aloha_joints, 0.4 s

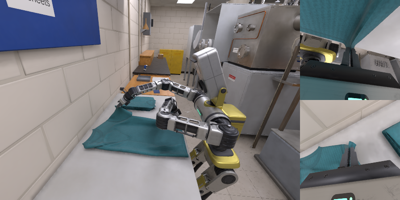R joints 104 30 -109 68 -113 60 -115, 694 -249 983, 65 -20 -73, -30 -95 0, 5. L joints 91 -15 -94 89 -63 74 -74, 185 -181 906, -46 -11 -88, 13 -99 5, 5. Torso joints 354. Base. Camera 383 753 1501, 4 -91 -41, -100 -6 4
[1.586, -0.265, -1.640, 1.556, -1.104, 1.284, -1.285, 0.05, 1.807, 0.521, -1.907, 1.179, -1.971, 1.046, -2.005, 0.04, 0.354, 0.000, 0.000, 0.000]

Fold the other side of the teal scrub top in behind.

[1.592, -0.231, -1.613, 1.595, -1.090, 1.327, -1.360, 0.06, 1.838, 0.469, -1.849, 1.166, -1.889, 1.027, -2.175, 0.06, 0.354, 0.000, 0.000, 0.000]
